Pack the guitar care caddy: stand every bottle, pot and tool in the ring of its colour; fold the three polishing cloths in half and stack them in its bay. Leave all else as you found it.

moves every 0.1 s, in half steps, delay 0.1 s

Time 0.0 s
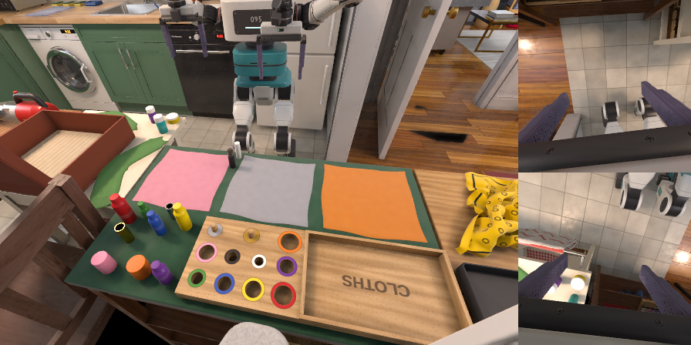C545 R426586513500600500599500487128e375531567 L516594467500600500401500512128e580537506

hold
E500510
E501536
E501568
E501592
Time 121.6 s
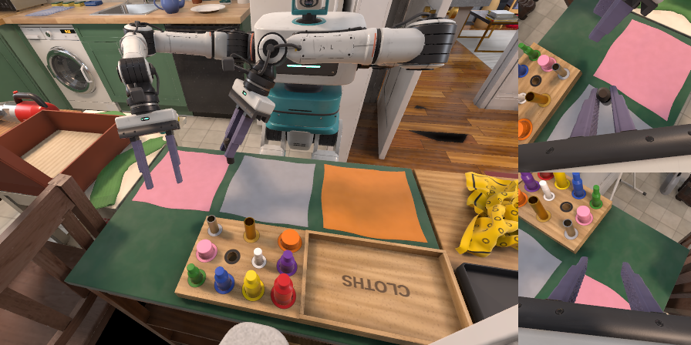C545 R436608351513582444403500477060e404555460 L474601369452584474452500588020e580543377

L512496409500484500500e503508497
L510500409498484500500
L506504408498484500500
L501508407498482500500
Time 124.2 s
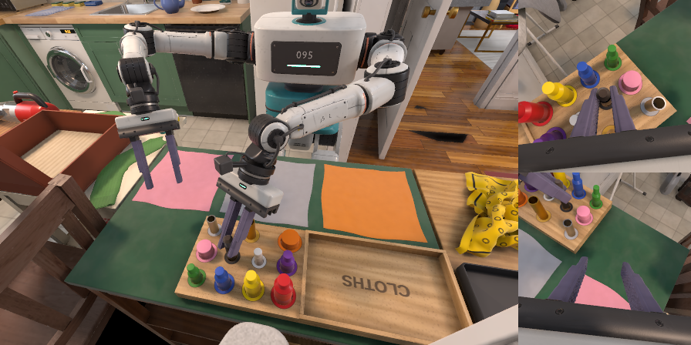C545 R436608351513582445403500477060e404555460 L476622313463584459425500566020e566562377

L500510500
L500508500
L500508500
L500510500
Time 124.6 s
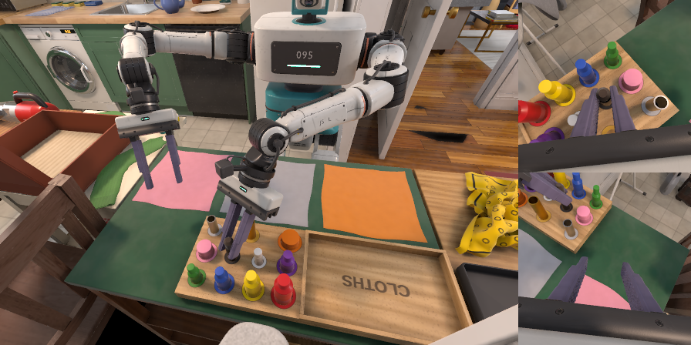C545 R436608351513582445403500477060e404555460 L476624313464584459425500566020e566563377

L500510500
L500508500
L500508500
L500510500
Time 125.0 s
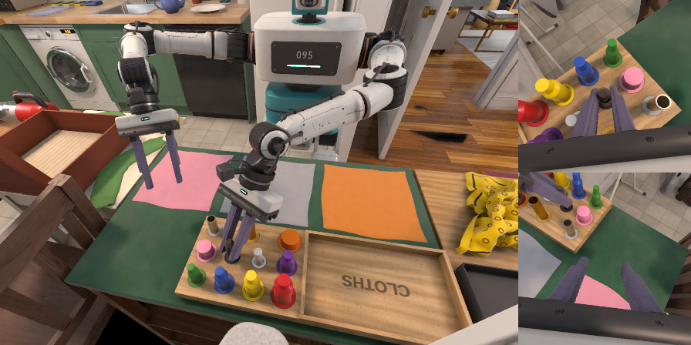C545 R436608351513582445403500477060e404555460 L476626313463583459425500566020e566564377

L500510500
L500510500
hold
hold
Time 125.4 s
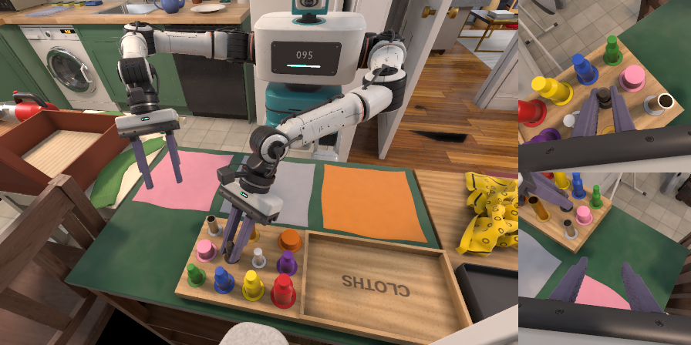C545 R436608351513582444403500477060e404555460 L476628313463583459425500566020e566566377

hold
L500504500501500498514
hold
L500502500500500500500
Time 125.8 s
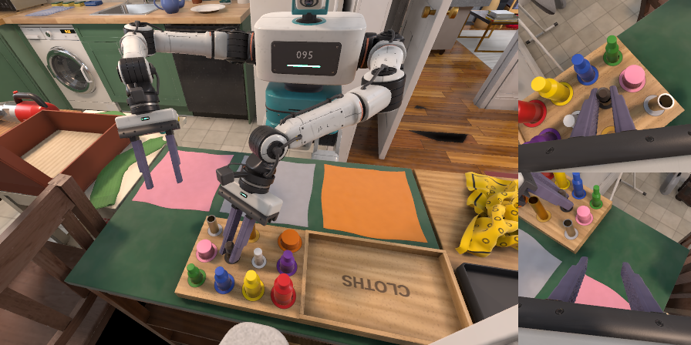C545 R436608351513582444403500477060e404555460 L476628313464584459425500566020e566566377

hold
hold
L500500500
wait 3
R500502500502498501500 L502492501
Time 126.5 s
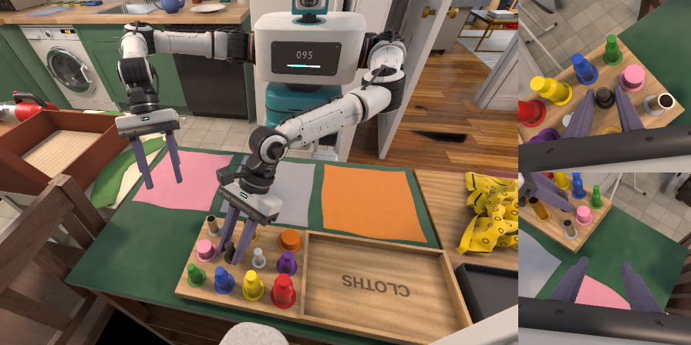C545 R436608351513582444403500477060e404555460 L476628313464584459425500566034e566566377

R501504504504492501500 L505482503
R502508508506486501500 L508466508
R503512512509480502500 L509452514
R503512514509474504500 L514440515e524458497
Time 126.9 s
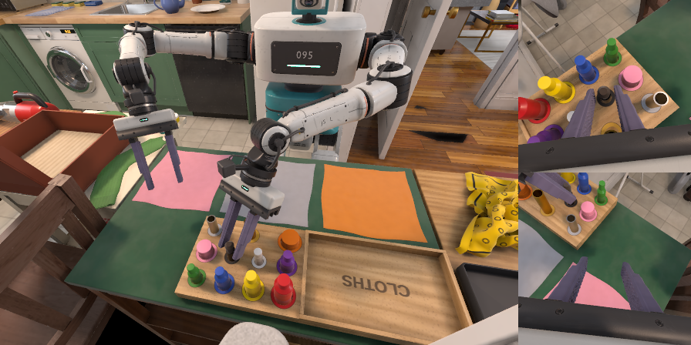C545 R436609352517584449405501470060e404555460 L477623314464584459425500566034e568563376

R504514516512470506500 L515436519e522452499
R502514516512470507500 L519438528503504497500e526462498
R502514516512470507500 L522448542507510494503e528468498
R502514516512470507500 L525466554510516491500e530476497
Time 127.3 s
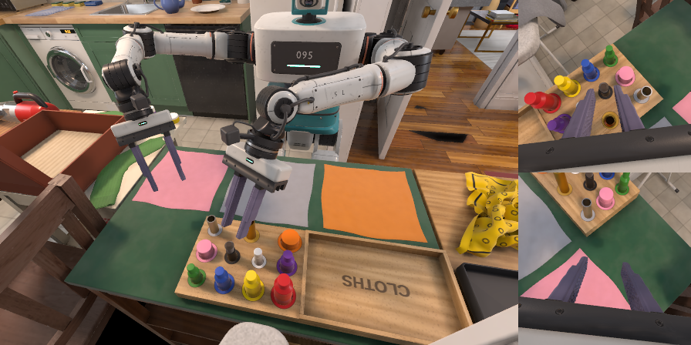C545 R436612356523589461414500449060e405555456 L481609320464585461426500568034e573554376

R500516516512470507500 L524484560512520489506e526482498
R500516516510470508500 L525496562511522487500
R500514516510470510497 L525500562511524487500
R500514516509470510497 L524502560511524487500
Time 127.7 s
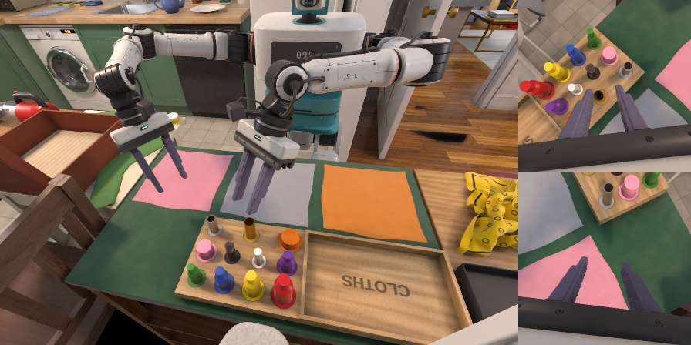C545 R437616360525593474428500431060e407555452 L486606333466590472438501578040e580550375

R497514515509470510500 L524502560511522485505
R497514515509470510500 L520506559509522486500
R497514515507470511500 L515510558509522486500e499492502
R497514515507468513500 L507518556509522486500
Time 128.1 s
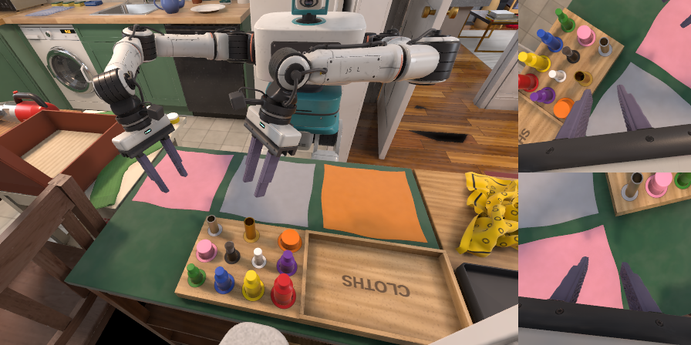C545 R436619363522596486446500416057e409554447 L491607346472595484452500588045e583549375

R497514515507470513500 L498524552509522484504
R497514513505470513500 L491532549507522484500
R495514513505470513500 L486536546507522484503
R495514513505470513500 L484540545505522485500
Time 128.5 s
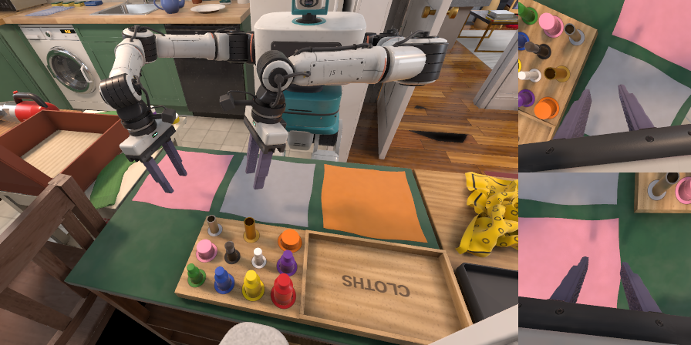C545 R436622366515599495467500405057e410554444 L491612357481598493468500595052e578550375

R497514513503470514500 L481540543505522485500
R497514513501470512500 L483540543505524485500
R496512511501470512500e503492497 L483540543503522485504
R496510509501474512500 L486532536501518487500
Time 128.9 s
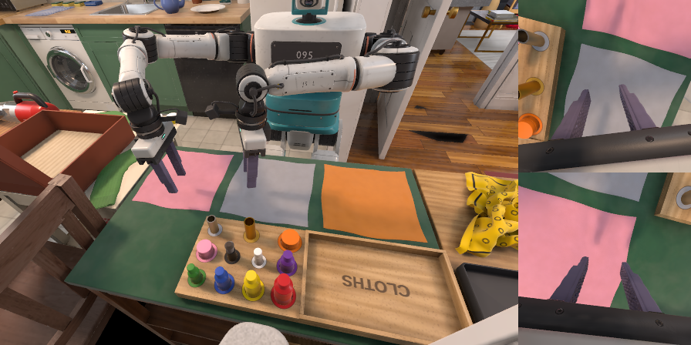C545 R435625369506600499490500400057e411554442 L487621367492600499485500599056e568554378

R497506507500480508500 L488524529502514489500
R497506507501488506500 L492518518501510494500
R499504504501492504500 L494512512499506496500
hold
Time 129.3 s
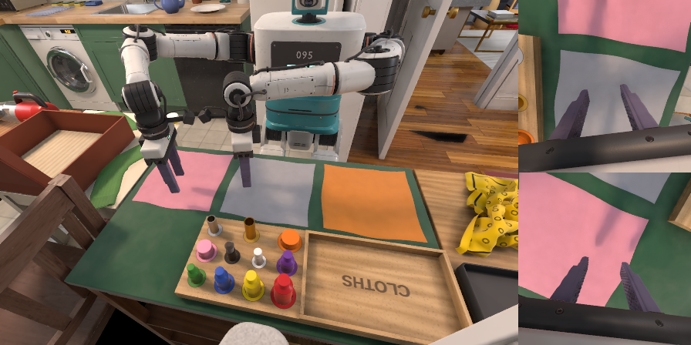C545 R434626370500600500504500400057e411553442 L485626372499600500494500600056e560556381

R500500500
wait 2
B500500499
B502500490
B506500473
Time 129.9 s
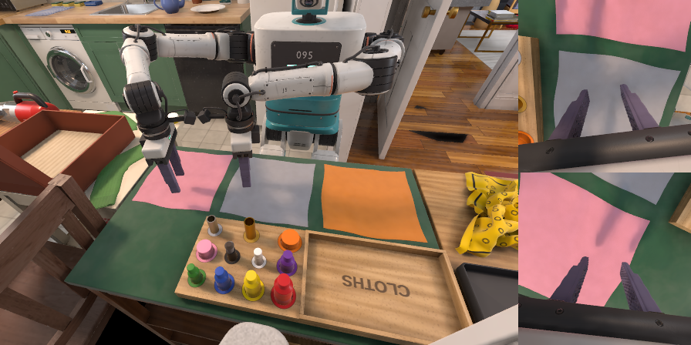C545 R434626371500600500505500400057e411553442 L484627373500600500495500600056e559557381

R498502500 L498500500 B509500455
R496502501 B511499444
R499500503 B512499441
L498500501 B511499444
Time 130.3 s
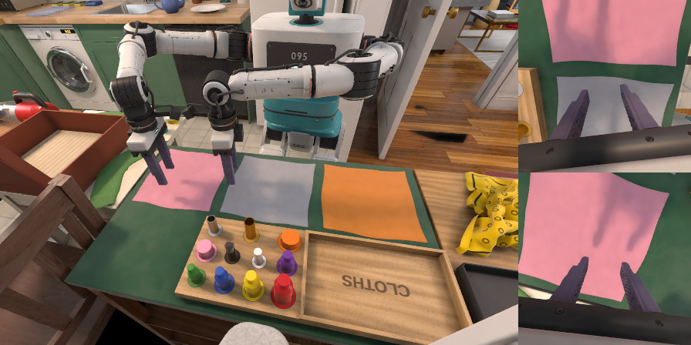C545 R421627381500600500492500400057e407553455 L472626377500600500507500600056e547557376

B509500455
B505500472
L504500498
R503498496
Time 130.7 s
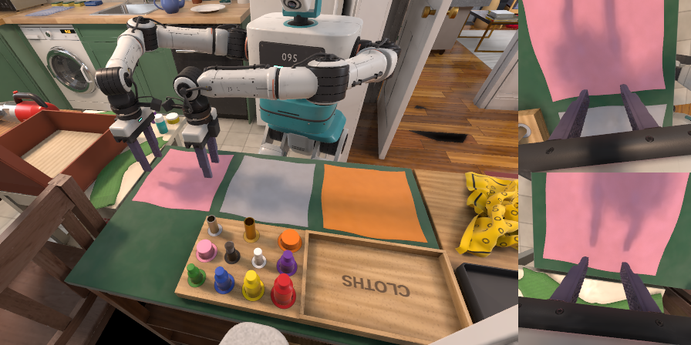C545 R408627395500600500479500402057e404553470 L457627384500600500521500598056e532557373

hold
hold
hold
hold
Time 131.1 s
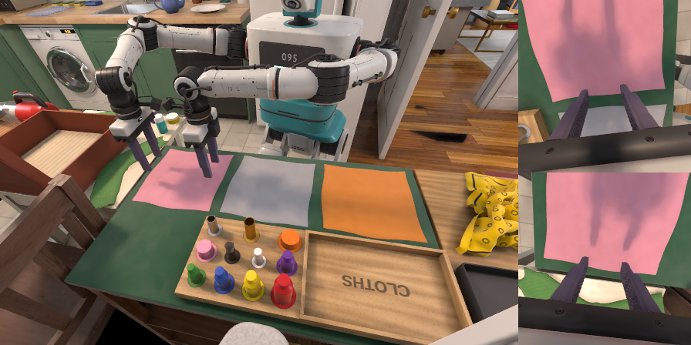C545 R409626394500600500479500402057e405553469 L458626384500600500521500598056e532557373

R500506500 L500506500
R500514500 L500514500
R499528503 L498526501
R499536503 L498536501
R500538500 L498538501
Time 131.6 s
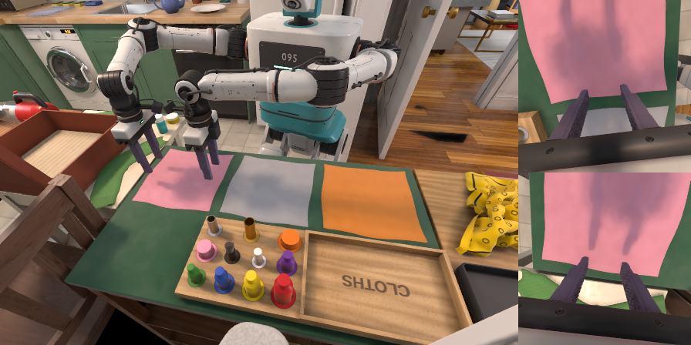C545 R409630394500600500479500402057e404554469 L458630384500600500521500598056e532558372

R500534500 L500534500
R500524500 L500526500500502500500
R499516503 L498516501
hold
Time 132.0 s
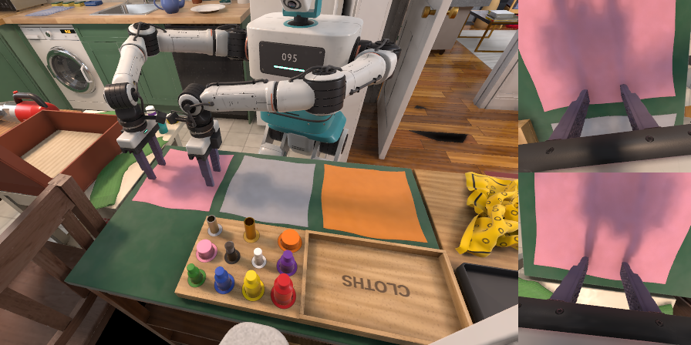C545 R409637395500600500479500402057e404557468 L457637384500600500521500598056e531563372

hold
hold
R502502499 L500500500
R502504499 L500504500
R500506500 L500506500
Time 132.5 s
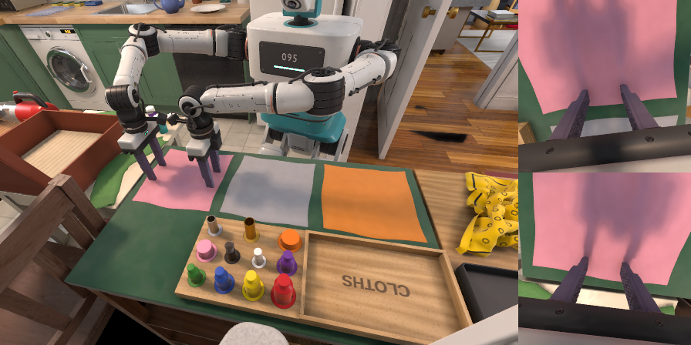C545 R408638395500600500479500402057e404558469 L457638384500600500522500598056e531563372

R500508500 L500506500
R500508500 L500506500
R500510500 L500506500
L500508500
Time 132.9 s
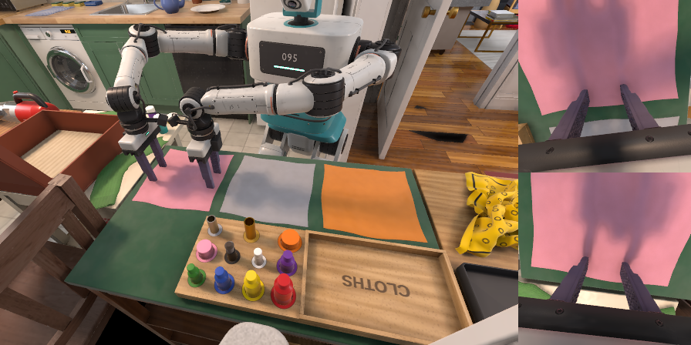C545 R409639395499600500479500402057e404558468 L457639384500600500522500598056e531564372

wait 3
R500510500499500498494 L500508500500500500496
hold
hold
L500506500
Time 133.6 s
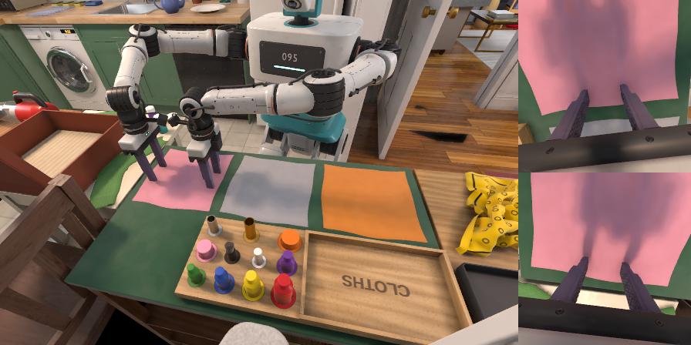C545 R409639395500600500479500402057e404558469 L457639384500600500522500598056e531564372

hold
hold
R500508500500500500496 L500506500500500500495
hold
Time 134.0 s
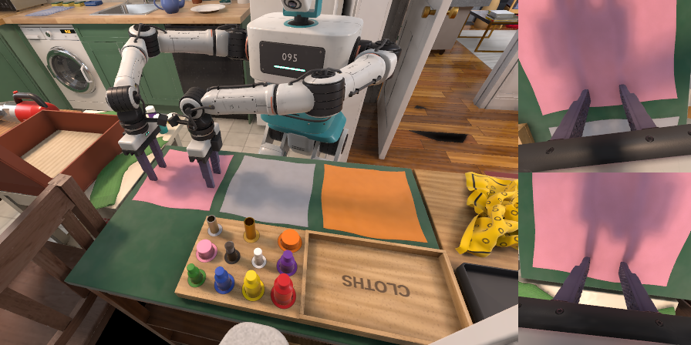C545 R409639395500600500479500402049e404558468 L457639384500600500522500598048e531564372

hold
R498510501
R498510501500500500495 L501508497502500499496
hold
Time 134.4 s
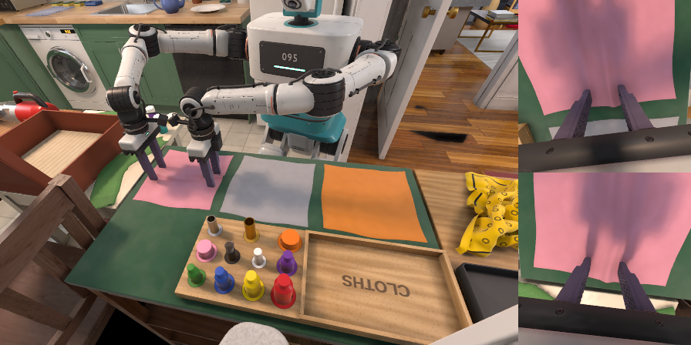C545 R409639395499600500479500402044e404558468 L457639384500600500522500598044e531564372

R500508500
hold
R500510500501500497496 L500508500500500500496
hold
R498508501500500500500 L500506500
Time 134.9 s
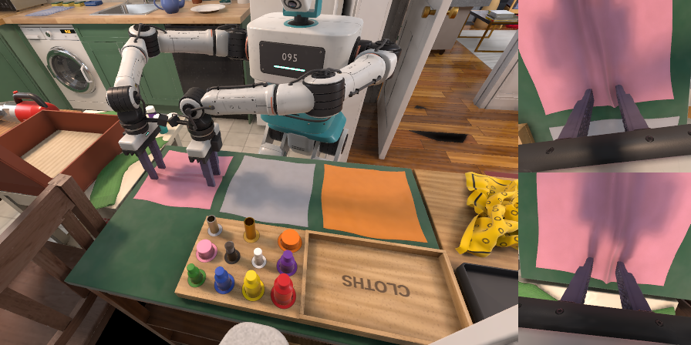C545 R409639395500600500479500402041e404558468 L457639384500600500522500598040e531564372

hold
R498510501500500500495 L500508500500500500496
hold
hold
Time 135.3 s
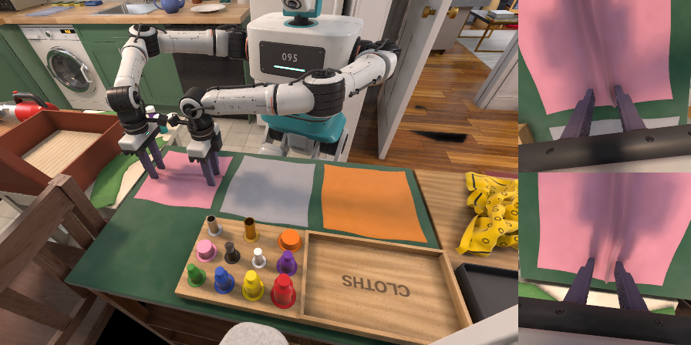C545 R409639395500600500479500402036e404558468 L457639384499600500522500598036e531564372

R500508500
R500508500502500499496 L500508500502500499495
hold
hold
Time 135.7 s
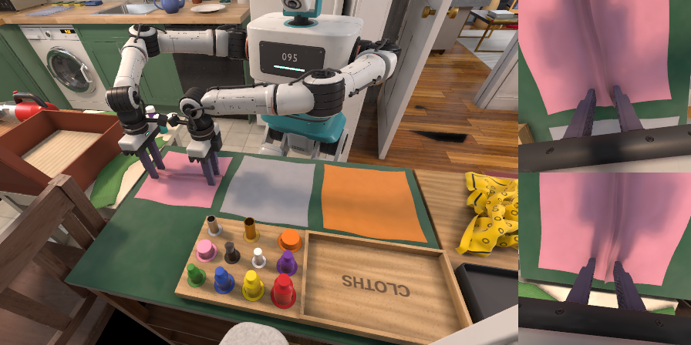C545 R409639394500600500479500402032e404558468 L457639384500600500522500598032e531564372

R499510503
R499510503500500500495 L500508500500500500496
R499508503
hold
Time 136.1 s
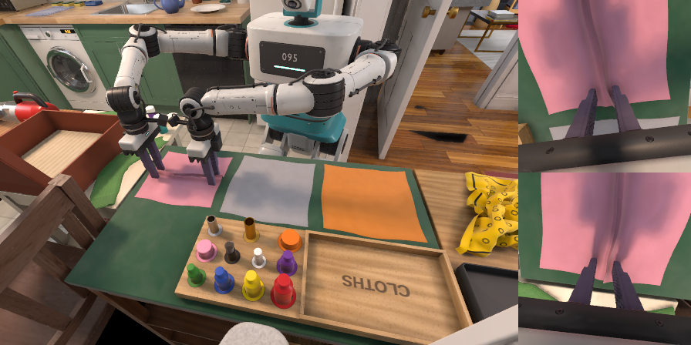C545 R409639395499600500479500402028e404558468 L457639384500600500522500598028e531564372

hold
R498510501501500497496 L501508502500500500496
hold
R498510501500500500500
hold
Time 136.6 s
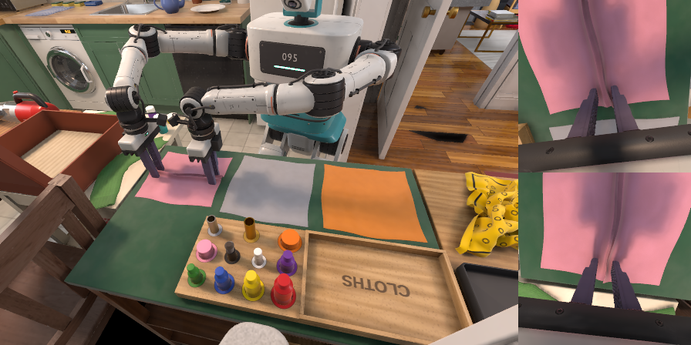C545 R409639395500600500479500402024e404558468 L457639384499600500522501598024e531564372

R498508501500500500495 L500508500502500499495
hold
hold
hold
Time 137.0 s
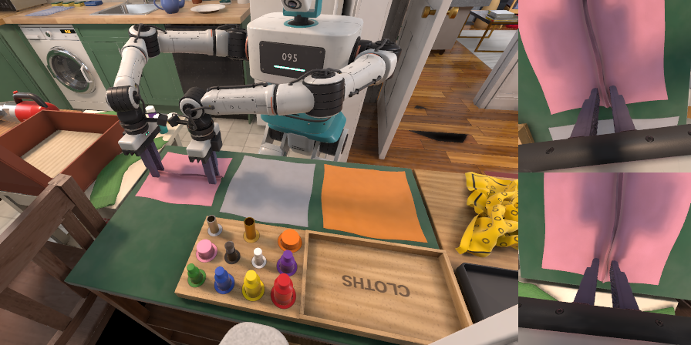C545 R409639395500600500479500402020e404558469 L457639384500600500522500598020e531564372

R500510500502500499496 L502506499500500500496
hold
L500508500
R498508501
R498508501500500500495 L500508500502500499496
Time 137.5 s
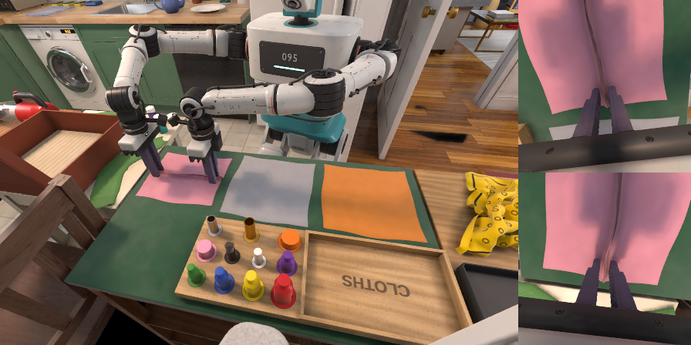C545 R409639395500600500479500402017e404558468 L457639384499600500521500598016e531564372

hold
hold
hold
R501510502499500498495 L500508500500500500495
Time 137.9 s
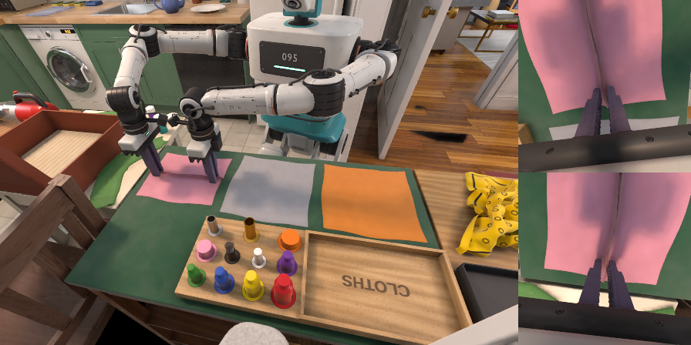C545 R409639395500600500479500402012e404558468 L457639384500600500521500598012e531564372

hold
R501510502502500499497 L500508500500500500497
hold
L500506500
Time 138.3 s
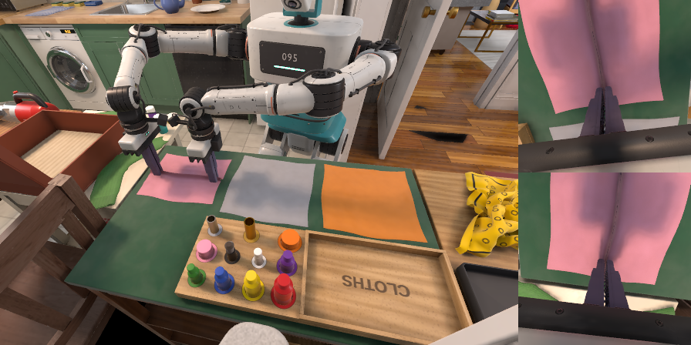C545 R409639395500600500479500402003e404558469 L457639384499600500521500598003e531564372

hold
L500508500
hold
R500508500
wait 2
R500504500 L500502500
R500498500 L501496502
R500484500 L501482502
R498470501 L502468499
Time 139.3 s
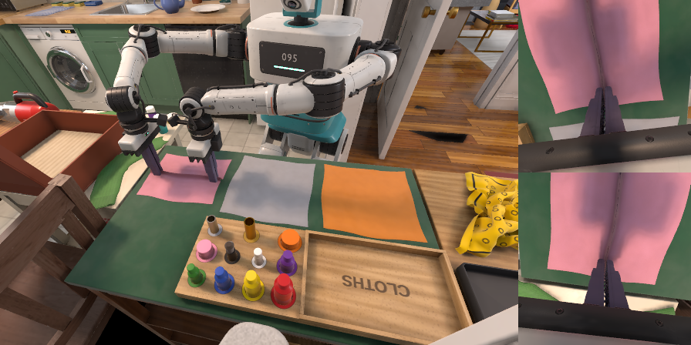C545 R409638395500600500479500402003e404558468 L457639384500600500521500598003e531564372

R498460501 L502460499
R500456500 L500458500
R500454500 L500454500
R500454500 L500454500501500497500
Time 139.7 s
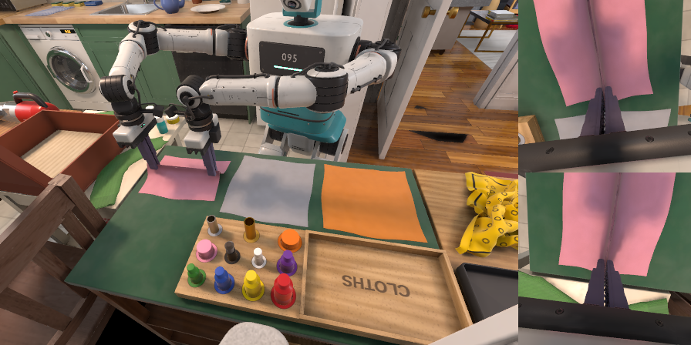C545 R409630395500600500479500402003e404555469 L457630384499600500521500598003e532560372

R498456501 L500456500
R498456501 L500456500
R500454500 L503454501e501470506
R500454500 L503454501
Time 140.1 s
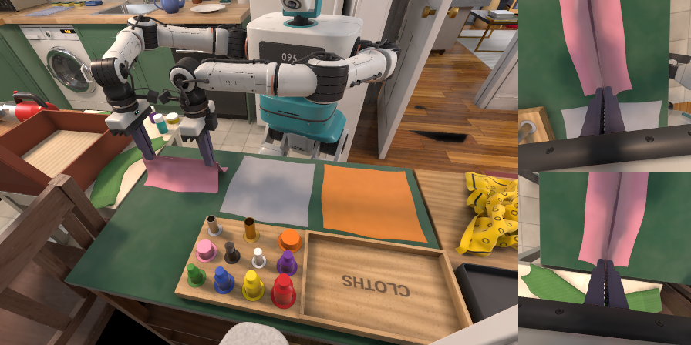C545 R408620395500600500479500402003e405552470 L457620384500600500521499598003e531556373

R500454500 L502454499
R500456500500502500500 L500456500
R498456501e506478499 L500454500
R498456501 L500456500
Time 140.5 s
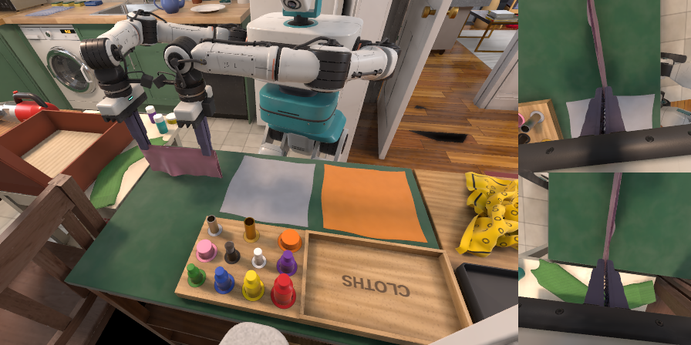C545 R409610395500600500479500402003e405549470 L457610384500600500521500598003e532550375

R499462498 L502462499
R500472500 L502472499
R498482501 L500482500
R498488501 L500488500
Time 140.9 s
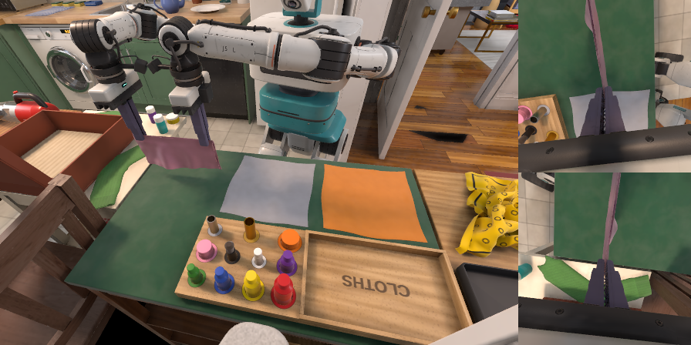C545 R409602395500600500478500402003e407545469 L458601384500600501521499598003e531546377

R499494498
hold
hold
hold
